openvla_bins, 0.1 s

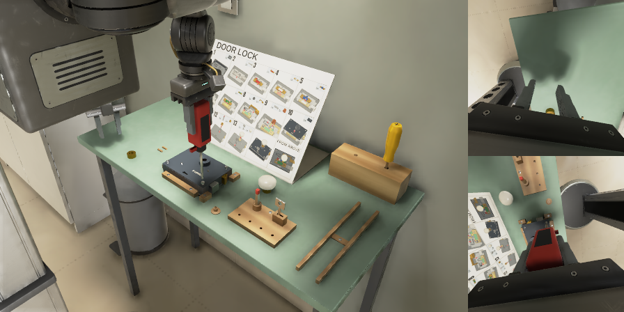R -79 -73 891, 1 82 57, -67 43 -61, 42. L -376 -74 1181, 1 82 57, 89 -27 38, 41. Base. Camera 659, 0 -82 -57

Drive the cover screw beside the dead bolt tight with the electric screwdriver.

128 128 128 128 128 128 74 128 128 128 128 128 128 96 128 128 128
